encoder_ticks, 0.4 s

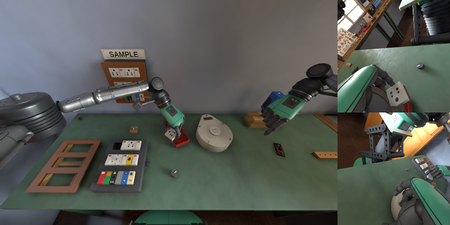R joints 69 70 -59 76 114 -109 -110, 416 -420 173, -2 -2 -100, -51 86 -1, 43, tips 15 7 125, 15 87 125, 7 44 74, -10 40 66, -22 39 59. L joints 85 25 -89 82 118 -76 -80, 430 -14 121, 0 0 -100, 67 75 0, 25, tips 15 -19 124, 15 -73 125, 7 -45 63, -10 -43 56, -22 -42 51. Torso joints 261. Base. Head 0 38. Camera 133 0 538, 72 0 -70, 0 -100 0
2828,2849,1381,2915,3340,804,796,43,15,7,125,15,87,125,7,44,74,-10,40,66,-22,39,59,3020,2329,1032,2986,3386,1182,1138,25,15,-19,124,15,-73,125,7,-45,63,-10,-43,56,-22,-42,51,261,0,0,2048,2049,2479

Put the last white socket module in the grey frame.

2829,2849,1381,2916,3340,803,797,43,15,7,125,15,87,125,7,44,73,-10,41,65,-21,39,59,3027,2461,1025,3031,3396,992,864,10,17,-41,119,17,-51,120,7,-45,62,-11,-42,56,-22,-42,51,261,0,0,2048,2048,2479
